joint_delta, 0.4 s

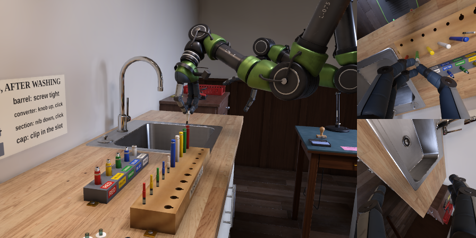R joints 20 -22 137 0 -109 2, 393 -339 201, 67 -27 -70, 64 -27 72, 126, tips 0 -75 146, 12 74 147, -12 74 147. L joints -28 15 101 -43 -111 -106, 511 69 197, -2 0 -100, 44 90 -1, 0, tips 0 8 144, 12 -10 147, -12 -3 145. Torso joints 830. Base. Camera 260 1032 365, 27 -94 -20, -96 -28 2

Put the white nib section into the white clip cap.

Ri500500500m500500500 L563610306555642445501t500500501i500505498m500498501 B500500500
